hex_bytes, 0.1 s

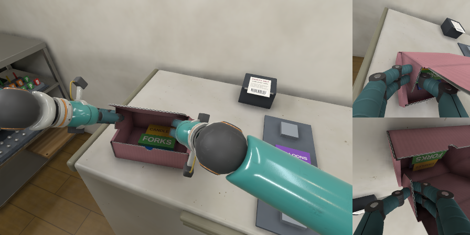R 27 370 357, -15 63 76, -96 -28 5, 0, tips 0 -9 144, 12 6 145, -12 8 145. L -163 368 402, 48 64 60, 87 -27 -41, 0, tips 0 10 145, 12 -5 144, -12 -9 147. Base. Camera 1269, 0 68 74, 100 0 0

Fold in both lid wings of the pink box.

800800800800800800FFF80080080080080080080080E806800800800800800800FFF800800800800800800800800800800800800
